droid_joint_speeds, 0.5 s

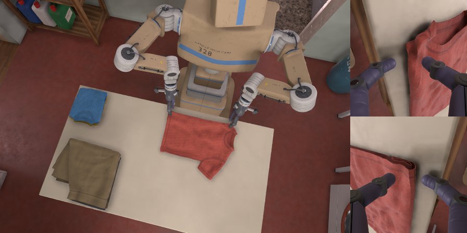R joints 106 24 -113 139 -72 -36 20, 372 -169 34, 50 14 -86, -86 1 -50, 36, tips 0 -27 146, 0 26 146. L joints 108 19 -117 139 -71 -37 26, 364 158 32, 50 -14 -85, 86 0 51, 35, tips 0 26 146, 0 -26 147. Torso joints 433. Base. Camera 747 -63 1263, -27 -6 -96, -24 97 0

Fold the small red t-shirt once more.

[0.28, 0.09, 0.01, -0.12, 0.24, 0.60, -0.23, 0.72, 0.000, 0.000, 0.000, 0.000, 0.000, 0.000, 0.17, 0.20, 0.16, -0.13, 0.16, 0.61, -0.32, 0.72, 0.000, 0.000, 0.000, 0.000, 0.000, 0.000, -0.001, 0.000, 0.000, 0.000]
